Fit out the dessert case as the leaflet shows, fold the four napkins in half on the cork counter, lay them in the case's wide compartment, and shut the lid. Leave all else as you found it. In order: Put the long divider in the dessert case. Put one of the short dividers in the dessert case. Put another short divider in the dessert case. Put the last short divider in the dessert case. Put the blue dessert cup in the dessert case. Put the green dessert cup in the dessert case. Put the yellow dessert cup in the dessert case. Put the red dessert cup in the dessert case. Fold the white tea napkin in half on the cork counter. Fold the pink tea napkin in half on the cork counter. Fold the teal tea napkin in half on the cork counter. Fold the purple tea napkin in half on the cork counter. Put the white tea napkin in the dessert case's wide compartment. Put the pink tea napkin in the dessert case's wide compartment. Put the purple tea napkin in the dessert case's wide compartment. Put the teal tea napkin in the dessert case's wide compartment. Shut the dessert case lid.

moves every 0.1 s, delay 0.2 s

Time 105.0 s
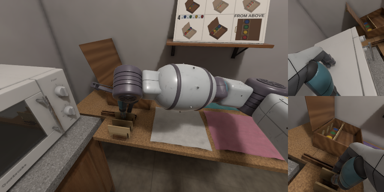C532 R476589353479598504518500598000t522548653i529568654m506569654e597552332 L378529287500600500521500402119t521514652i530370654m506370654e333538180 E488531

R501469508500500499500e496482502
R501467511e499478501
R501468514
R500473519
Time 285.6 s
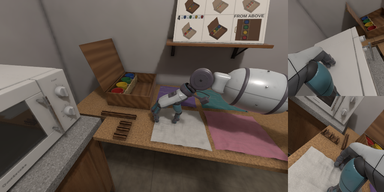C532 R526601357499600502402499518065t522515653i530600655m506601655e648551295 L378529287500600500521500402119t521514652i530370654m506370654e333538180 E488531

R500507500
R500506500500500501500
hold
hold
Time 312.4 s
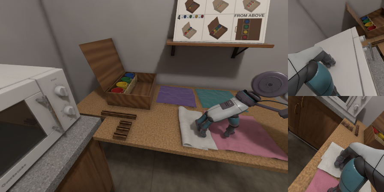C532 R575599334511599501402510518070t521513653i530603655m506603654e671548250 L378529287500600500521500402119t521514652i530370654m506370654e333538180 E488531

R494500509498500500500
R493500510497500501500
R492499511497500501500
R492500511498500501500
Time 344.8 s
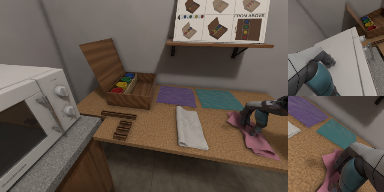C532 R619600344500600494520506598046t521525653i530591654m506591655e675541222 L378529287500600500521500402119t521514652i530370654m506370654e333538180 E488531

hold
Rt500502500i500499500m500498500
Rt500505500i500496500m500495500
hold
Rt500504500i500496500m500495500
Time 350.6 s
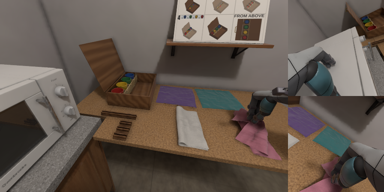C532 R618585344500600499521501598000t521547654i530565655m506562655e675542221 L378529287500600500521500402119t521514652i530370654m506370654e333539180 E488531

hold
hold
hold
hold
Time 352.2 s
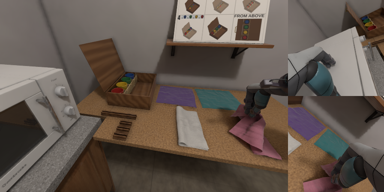C532 R611578345512599498521500598000t522547654i530565655m506562655e674541233 L378529287500600500521500402119t521514652i530370654m506370654e333539180 E488531

R482500504498500493500
R481503505498500493500
R481504504498500494500
R481504504499500494500
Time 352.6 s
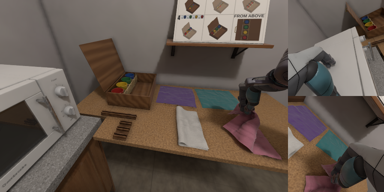C532 R605575346521598496520500598000t522548654i530565655m506562655e672541244 L378529287500600500521500402119t521514652i530370654m506370654e333539180 E488531

R482504504499500494500
R484503504499500494500
R488503503499500495500
R493501501
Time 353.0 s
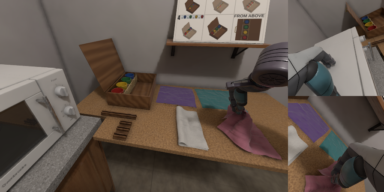C532 R598577348529595494520500598000t522548654i530565655m506562655e669541257 L378529287500600500521500402119t521514652i530370654m506370654e333538180 E488531

hold
hold
hold
hold
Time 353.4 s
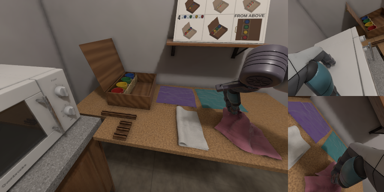C532 R594577348534594494520499598000t522548654i530565655m506562655e667541263 L378529287500600500521500402119t521514652i530370654m506370654e333539180 E488531

hold
hold
hold
R499503500500500501500
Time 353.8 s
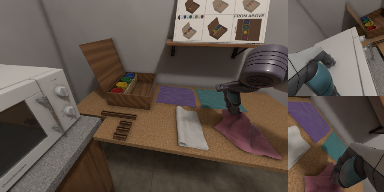C532 R594577348534594494520499598000t522548654i530565655m506562655e667541263 L378529287500600500521500402119t521514652i530370654m506370654e333539180 E488531

R498507501
R497510501500500502500
R497512501500500503500
R497512501500500503500
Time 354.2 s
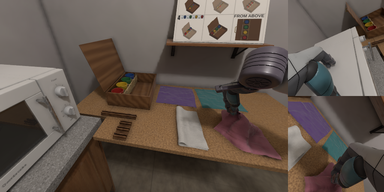C532 R594579348533594493520500598000t522548654i530565655m506562655e667541263 L378529287500600500521500402119t521514652i530370654m506370654e333539180 E488531

R497512501500500503500
R496512501501500503500
R496512501501500503500
R496512501501500503500
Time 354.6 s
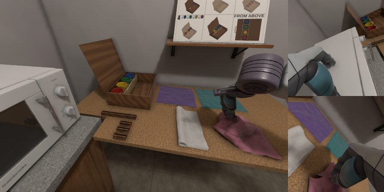C532 R593583349529595493520501598000t522548654i530565655m506562655e667542262 L378529287500600500521500402119t521514652i530370654m506370654e333539180 E488531

R496512501501500503500
R496512501501500504500
R495511501501500506500
R495511501501500507500
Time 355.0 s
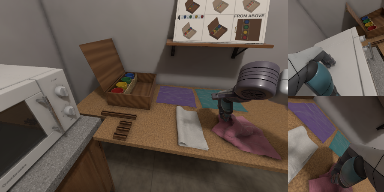C532 R591589349525597495521500598000t522548654i530565655m506562655e668543261 L378529287500600500521500402119t521514652i530370654m506370654e333539180 E488531

R495511501501500507500
R496511501502500506500
R496510502502500506500
R496509501501500506500
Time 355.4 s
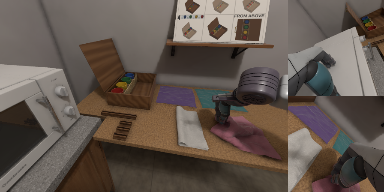C532 R588594350516599496521501598000t522548654i530565655m506562655e669543258 L378529287500600500521500402119t521514652i530370654m506370654e333539180 E488531

R496507501501500505500
R498505501
R499502500
hold
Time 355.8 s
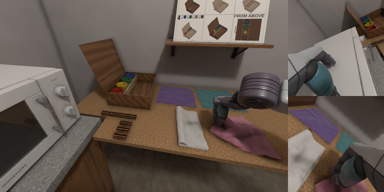C532 R586597350509600497521501598000t522548654i530565655m506562655e669543256 L378529287500600500521500402119t521514652i530370654m506370654e333539180 E488531

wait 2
Rt501515495i500492497m500497498
Rt500501498i500506500m500509500
Rt500485499i500517501m500519500
Rt500480499i499520500m500524500
Rt500480500i500518499
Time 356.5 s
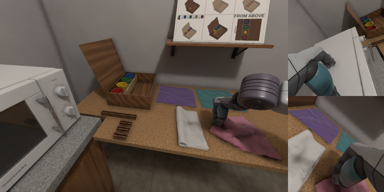C532 R586597350509600498521500598000t521548654i530566655m506563655e670543256 L378529287500600500521500402119t521514652i530370654m506370654e333539180 E488531

Rt500490500m500510500
hold
hold
hold
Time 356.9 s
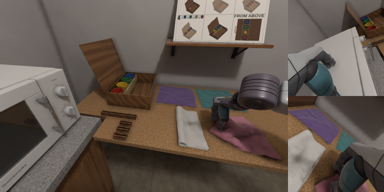C532 R586597350509600498521500598038t521528653i530587654m506587655e670543256 L378529287500600500521500402119t521514652i530370654m506370654e333539180 E488531

hold
hold
R500499500
hold
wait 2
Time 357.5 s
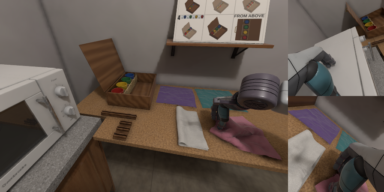C532 R586597350509600498521500598041t521527653i530588654m506589655e670543256 L378529287500600500521500402119t521514652i530370654m506370654e333539180 E488531

R500499500
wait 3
R500499501
R500498501t500497500i500503500m500503499
R500495500t500494500i500507500m500506499
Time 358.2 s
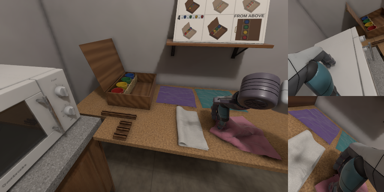C532 R586597350509600498521500598041t521527653i530588654m506589655e670543256 L378529287500600500521500402119t521514652i530370654m506370654e333539180 E488531

R500492500t500491500i500510500m500509500
R500488500t500490500i500509500m500510500
R500487500t500493500
R500486499
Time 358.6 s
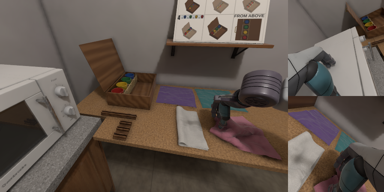C532 R586594350509600498521500598055t521520653i530596654m506596654e670543256 L378529287500600500521500402119t521514652i530370654m506370654e333539180 E488531

R500485500m500501500
R499483502500499501500
R498480505500497502500
R497476508501495503500
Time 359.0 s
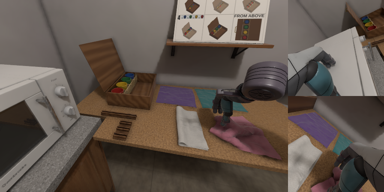C532 R586588350509600498521500598065t521515653i530600654m506601654e669542256 L378529287500600500521500402119t521514652i530370654m506370654e333539180 E488531

R496474510501494504500
R495473510501494504500
R495475510501495504500
R496479508500495504500
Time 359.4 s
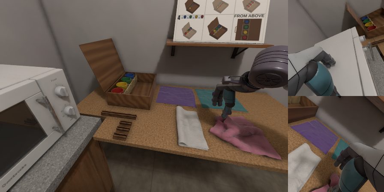C532 R585580353505600499515500599065t521515653i530600654m506601654e669541256 L378529287500600500521500402119t521514652i530370654m506370654e333539180 E488531

R498486506
hold
R500498501501500500500
hold
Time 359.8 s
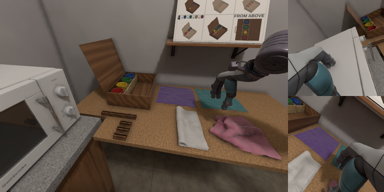C532 R583571356500600499508501600065t521515653i530600654m506601654e669541258 L378529287500600500521500402119t521514652i530370654m506370654e333539180 E488531

hold
E493500
E473498
E442495
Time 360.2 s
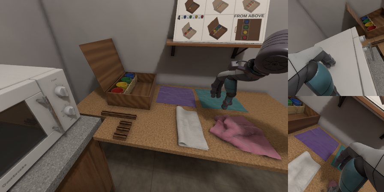C532 R583571357500600500508500600065t521515653i530600654m506601654e669541258 L378529287500600500521500402119t521514652i530370654m506370654e333539180 E488531

E407492
E376490
E355488
E346487
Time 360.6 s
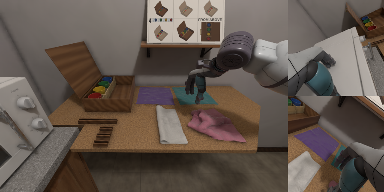C531 R549571373500600500484500599065t521515653i530600654m506601654e656541298 L367530256500600500544500410119t521514652i530370654m506370654e349539141 E475530

E349487
E365489
E392491
E428494
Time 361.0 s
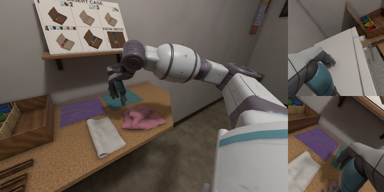C528 R455572374500600500430500571065t521515653i530600654m506601654e586542375 L374531173500600500588500453119t521514652i530370654m506370654e427540069 E439527

hold
hold
hold
hold
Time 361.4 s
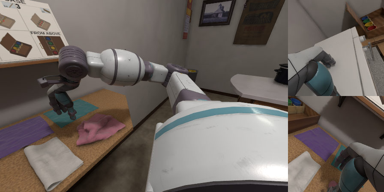C526 R412573353500600500411500546065t521515653i530600654m506601654e536543394 L397531137500600500598500482119t521514652i530370654m506370654e478541055 E421526

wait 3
E507500
E526502
E555504
E588506
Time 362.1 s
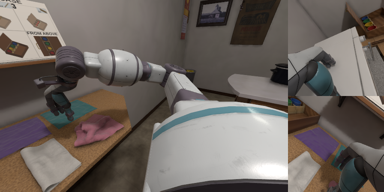C526 R412573353500600500411500546065t521515653i530600654m506601654e536543394 L397531137500600500598500482119t521514652i530370654m506370654e478541055 E421526

E618507
E642509
E659510
E667511
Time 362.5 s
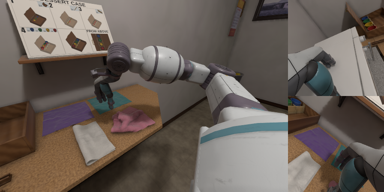C528 R462572376500600500433500574065t521515653i530600654m506601654e592542371 L372531179500600500586500449119t521514652i530370654m506370654e420540073 E442527

E667511
E657510
E638509
E612507
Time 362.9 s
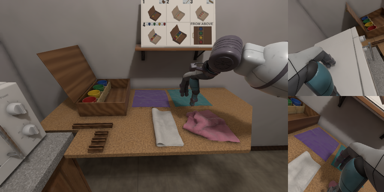C530 R565571367500600500495500600065t521515653i530600654m506601654e663541280 L370530270500600500534500406119t521514652i530370654m506370654e341539158 E481530

E579505
E546503
hold
hold
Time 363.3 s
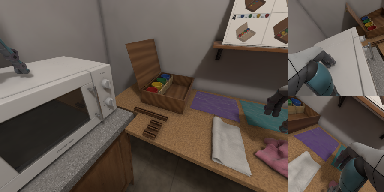C532 R617571327500600500537500593065t521515653i530600654m506601654e671541207 L401529320500600500492500400119t521514652i530370654m506370654e327539231 E505531

hold
hold
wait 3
B499497498
B498493495
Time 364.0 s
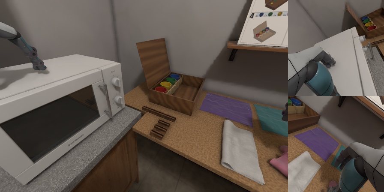C532 R624571318500600500544500590065t521515653i530600654m506601654e669541194 L408529328500600500484500401119t521514652i530370654m506370654e327539244 E510532

B498488492
B497483489
B496479486
B494475484
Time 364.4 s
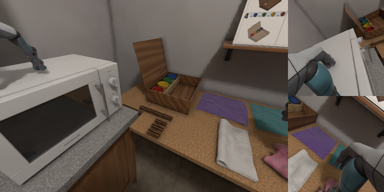C532 R625570318500600500544500590065t521515653i530600654m506601654e668541195 L408529328501600500484500401119t521514652i530370654m506370654e327539244 E510532

B493472482
B493469479
B492466477
B492464475
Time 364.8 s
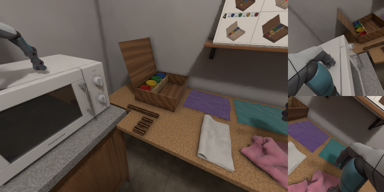C532 R625571318500600500544500590065t521515653i530600654m506601654e669541194 L408529328500600500484500401119t521514652i530370654m506370654e328539244 E510532

B491462475
B491461474
B490460473
B491460473
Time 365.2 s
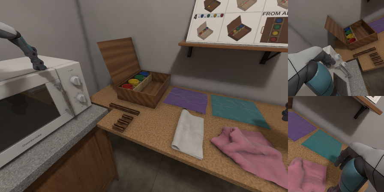C532 R624571318500600500544500590065t521515653i530600654m506601654e667541196 L408529328500600500484500401119t521514652i530370654m506370654e325538243 E510532

B491460473
B491461474
B491463475
B492465477
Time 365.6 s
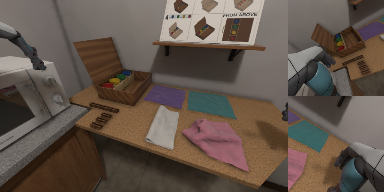C532 R624571318500600500544500590065t521515653i530600654m506601654e668541194 L408529328500600500484500401119t521514652i530370654m506370654e327538244 E510532

B492467478
B493470480
B494473482
B495477485
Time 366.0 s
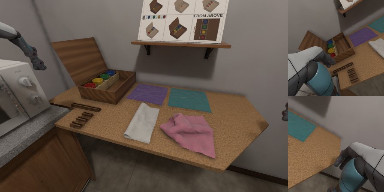C532 R624571318500600500544500590065t521515653i530600654m506601654e667541196 L408529328500600500484500401119t521514652i530370654m506370654e325538243 E510532

B496482488
B497486491
B498490493
hold
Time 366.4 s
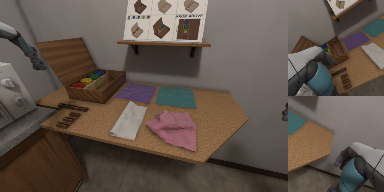C532 R624571318500600500544500590065t521515653i530600654m506601654e668541194 L408529328500600500484500401119t521514652i530370654m506370654e327538244 E510532

hold
hold
hold
hold
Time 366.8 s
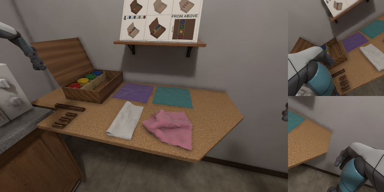C532 R624571318500600500544500590065t521515653i530600654m506601654e668541194 L408529328500600500484500401119t521514652i530370654m506370654e327538244 E510532

hold
hold
hold
hold
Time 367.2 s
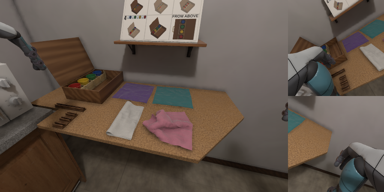C532 R624571318500600500544500590065t521515653i530600654m506601654e668541194 L408529328500600500484500401119t521514652i530370654m506370654e327539244 E510532

B500499500
B503494500
B507486500
B511478500
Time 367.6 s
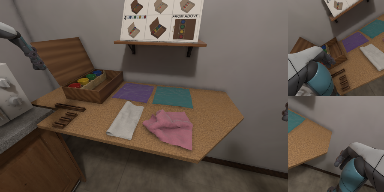C532 R625571318500600500544500590065t521515653i530600654m506601654e669541194 L408529328500600500484500401119t521514652i530370654m506370654e328539244 E510532

B513473500
B513472500
B511476500
B507483500
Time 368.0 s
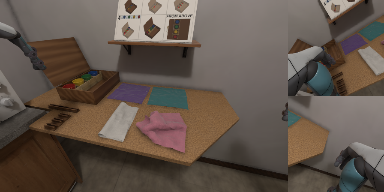C532 R625571318500600500544500590065t521515653i530600654m506601654e669541194 L408529328501600500484500401119t521514652i530370654m506370654e328539244 E510532

hold
hold
hold
hold
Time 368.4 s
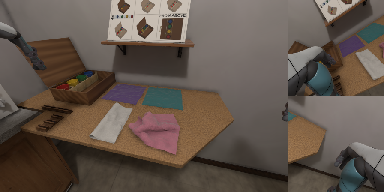C532 R624571318500600500544500590065t521515653i530600654m506601654e668541194 L408529328500600500484500401119t521514652i530370654m506370654e327538244 E510532

hold
hold
hold
hold
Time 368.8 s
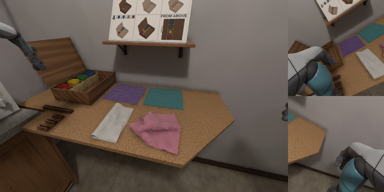C532 R624571318500600500544500590065t521515653i530600654m506601654e669541194 L408529328500600500484500401119t521514652i530370654m506370654e327539244 E510532

hold
hold
L501501501500501500500
L502504502
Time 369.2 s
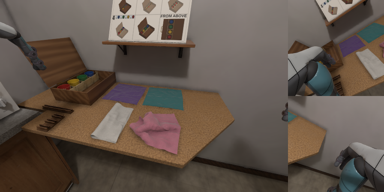C532 R625571318500600500544500590065t521515653i530600654m506601654e669541194 L408529328500600500484500401119t521514652i530370654m506370654e328539244 E510532

L502507503499503499500
L503509503499504498500
Re500500501 L505511505498505498500e501513506
L507514506498506498500e501514506
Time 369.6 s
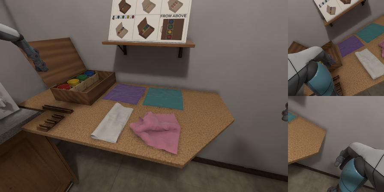C532 R624571318500600500544500590065t521515653i530600654m506601654e668541194 L409531328501600499481499402119t521514652i530370654m506370654e327540244 E510532

L509515507498508497500e502516508
L512518508498509497500e503520511
L515519509499510496500e505520513
L518520510499511496500e506521515
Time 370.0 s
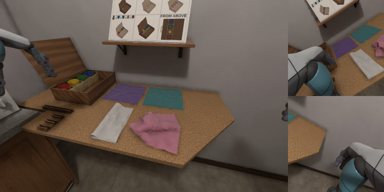C532 R624571318500600500544500590065t521515653i530600654m506601654e669541194 L411536330504600497474498404119t521514652i530370654m506370654e328545247 E510532

L521522510498513496500e507524518
L525522510499514496500e510524522
L530523510499515496500e510523522
L534523510500516496500e512522524
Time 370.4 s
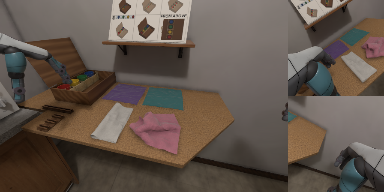C532 R624571318500600500544500590065t521515653i530600654m506601654e669541194 L419544334508599494459497409119t521514652i530370654m506370654e330553253 E510532

L537522510500517495500e514521526
L542522509500518495500e516520529
L545520508501519496500e518516531
L549519506502519496500e519514531
